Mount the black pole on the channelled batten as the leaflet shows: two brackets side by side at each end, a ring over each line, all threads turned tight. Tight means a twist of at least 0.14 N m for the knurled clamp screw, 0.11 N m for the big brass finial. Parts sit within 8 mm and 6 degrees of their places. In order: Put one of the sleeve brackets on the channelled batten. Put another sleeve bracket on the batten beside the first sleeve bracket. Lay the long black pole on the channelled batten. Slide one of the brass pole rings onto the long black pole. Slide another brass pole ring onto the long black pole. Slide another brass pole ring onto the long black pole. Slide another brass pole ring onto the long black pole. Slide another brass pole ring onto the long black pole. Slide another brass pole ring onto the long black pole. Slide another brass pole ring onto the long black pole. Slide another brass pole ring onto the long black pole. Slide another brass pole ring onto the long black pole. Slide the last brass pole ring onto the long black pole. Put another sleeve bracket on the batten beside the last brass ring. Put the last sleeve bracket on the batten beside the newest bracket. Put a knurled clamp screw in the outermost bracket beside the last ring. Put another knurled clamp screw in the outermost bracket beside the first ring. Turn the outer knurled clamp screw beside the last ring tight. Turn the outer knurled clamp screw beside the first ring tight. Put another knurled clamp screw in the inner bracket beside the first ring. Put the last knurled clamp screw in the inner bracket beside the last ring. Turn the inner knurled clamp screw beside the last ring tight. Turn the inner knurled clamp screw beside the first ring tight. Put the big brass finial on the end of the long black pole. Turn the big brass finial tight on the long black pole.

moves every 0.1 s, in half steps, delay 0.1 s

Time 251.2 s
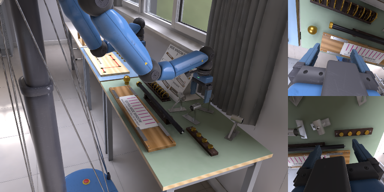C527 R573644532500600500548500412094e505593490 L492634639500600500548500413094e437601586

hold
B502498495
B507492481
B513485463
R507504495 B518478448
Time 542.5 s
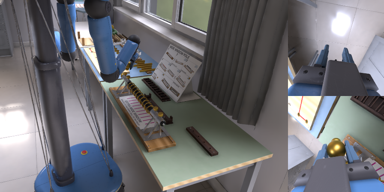C527 R474647646477584549587540472051e455627551 L335667700500600500406500465042e379627636

R503464407531484509500
R503482413524488508500
R502492433517492504500
R501498457510494503500
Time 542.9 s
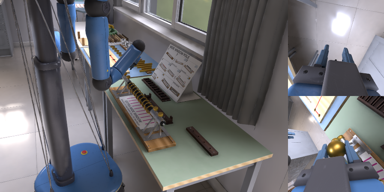C527 R474641628468572561587548489051e446628535 L335667700500600500406500465042e379627636

R500500483
R500502496
hold
hold
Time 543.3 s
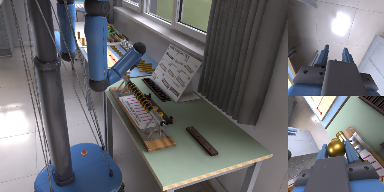C527 R474641625466571562587549491051e445628533 L335667700500600500406500465042e379627636

R500498500502500499500
B499496500
B496491499
B494485498
B492480497
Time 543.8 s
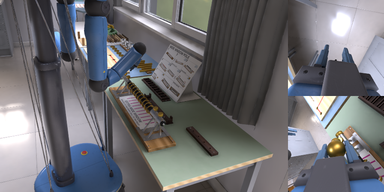C527 R475641623467571562587549491051e445628529 L336668698500600500406500466042e380627632

B490474496
B488470496
B487466495
B485462495
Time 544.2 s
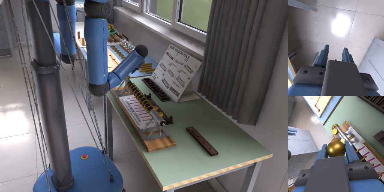C527 R478641610467571563587549490051e448628515 L340667686500600500406500467042e384627619

B483458494
B482455494
B481453493
B480450493
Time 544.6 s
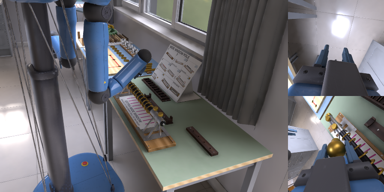C527 R483641588469571563587549488051e451628494 L347667667500600500405500468042e389627599

B480449493
B480448493
B479448493
B479448493
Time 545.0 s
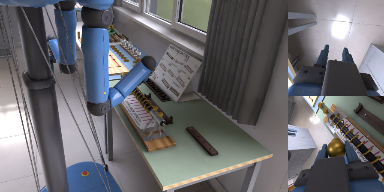C527 R489641563470571564586549486051e455628468 L354667645500600500404500471042e395627575

B480449493
B480450493
B481452493
B482455494
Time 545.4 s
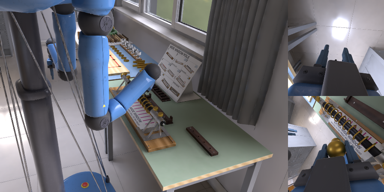C527 R494641537471571565586549485051e458628444 L361667622500600500404500473042e400627552

B484458494
B485462495
B486466495
B488470496
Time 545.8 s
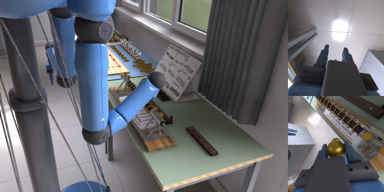C527 R498641516472571565586549483051e460628425 L366667603500600500403500474042e404627534

B490475496
B492480497
B494485498
B497491499
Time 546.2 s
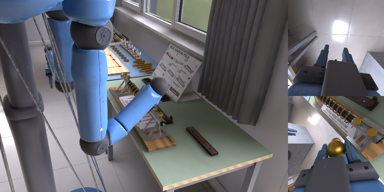C527 R499641504473571566585549482051e460628415 L369667593500600500403500475042e406627524

B499496499
hold
hold
hold
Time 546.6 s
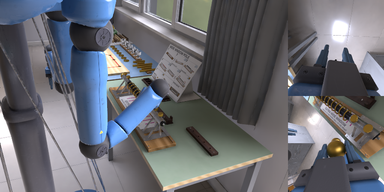C527 R500641503473571566585549482051e461628414 L369667591500600500403500476042e406627523

hold
hold
R513506489511498500500 L507498502500512500518
R527514477522494500500 L514500509500526500500
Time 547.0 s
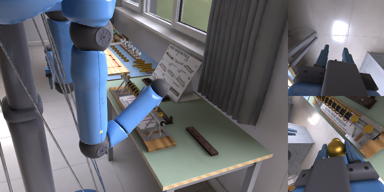C527 R500641503473570566586549483051e460628413 L369667591500600500403500477042e406627523

R546526463533492498500 L525500514501542502500
R559536452544490498500 L531500518503556501500
R567542446549490498500 L535498519503562501500
R569544445550490496500 L536498520501564502500
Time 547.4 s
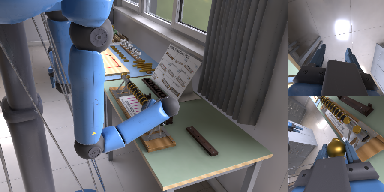C527 R511648494468549581586551503051e458628414 L375667595499600501401499512060e407627523

R569546450548492496500 L536498520500564500500
R568548454546494497500 L534498521500564500500
R563544458540494498500 L534496521501564502500
R557540463535496497500 L534496521501564502500
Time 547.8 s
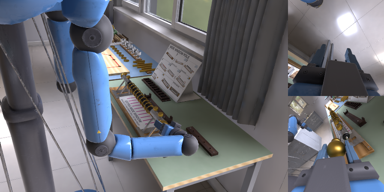C527 R526658483464517592586544525051e473628418 L383667599499600501418498557060e408627525

R543530473527496498500 L534496521500564500500
R530520482519498499500 L534496521500564500500
R514512492509498501500 L532494522501566502500
L532494522501566502500
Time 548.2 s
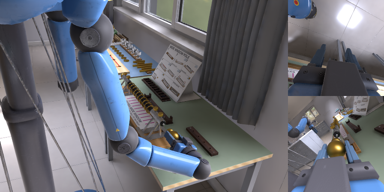C527 R535664477462500593586538535051e488625418 L391666604499600502455497589060e409627528

R498500501500500500500 L532494522500566500500
L532494522500566500500
L533492524500566500500
L533492524501566502500
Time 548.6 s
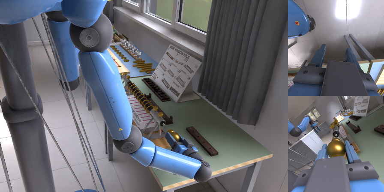C527 R535664478462499593586538535051e488625418 L398665609499600503504497600060e410626532

L534492521501566502500
L534492521500566500500
L533490524500566500500
L533492524501566502500
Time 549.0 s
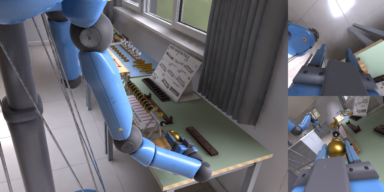C527 R535664478462500593586538535051e488625418 L405663614500600503552497585060e411625536

L532492522501566502500
L532490522500566500500
L534490521500566500500
L534490521501566502500
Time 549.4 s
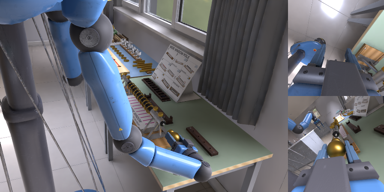C527 R535664478462500593586538535051e488625418 L412661619500600503587498550060e413623541

L534490521501566502500
L532490522501566502500
L534490521501566502500
L533490519500566500500
